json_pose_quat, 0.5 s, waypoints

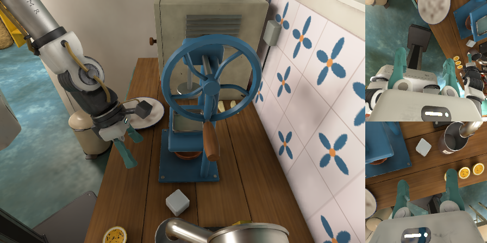R 323 -386 233, 16 -38 -91, -67 -72 18, 72. L 444 -31 494, 0 0 -100, 0 -100 0, 72. Camera 199 -675 605, 50 52 -69, 72 -70 0
{"right": {"position": [0.323, -0.386, 0.233], "rotation": [0.155, 0.915, -0.343, 0.145], "gripper": 0.072}, "left": {"position": [0.444, -0.031, 0.494], "rotation": [0.001, -1.000, 0.000, 0.000], "gripper": 0.072}}

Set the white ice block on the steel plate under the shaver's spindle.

{"right": {"position": [0.346, -0.398, 0.172], "rotation": [0.227, 0.818, -0.484, 0.213]}, "left": {"position": [0.444, -0.030, 0.494], "rotation": [0.000, -1.000, 0.000, 0.000]}}
